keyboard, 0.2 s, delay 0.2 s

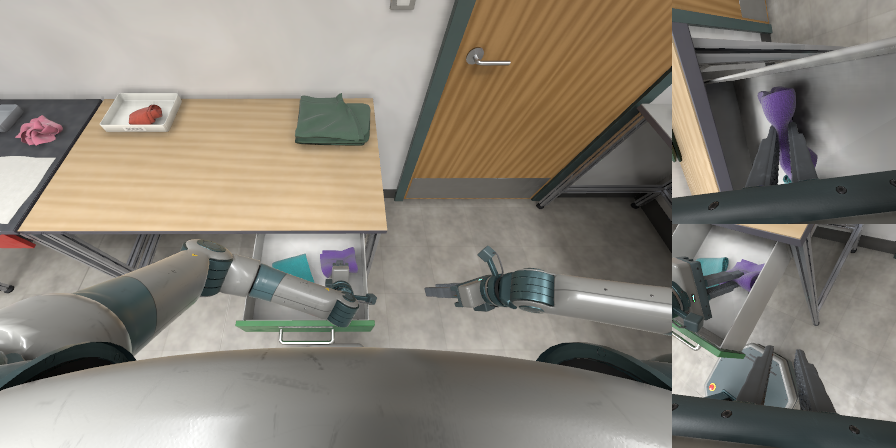R 274 750 221, -41 87 26, 89 32 33, 30. L 11 885 343, -1 71 71, 1 71 -71, 13. Base. Head 0 60. Camera 1610, 0 87 50, 100 0 0

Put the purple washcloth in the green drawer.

L> f7 s4 k2 x6
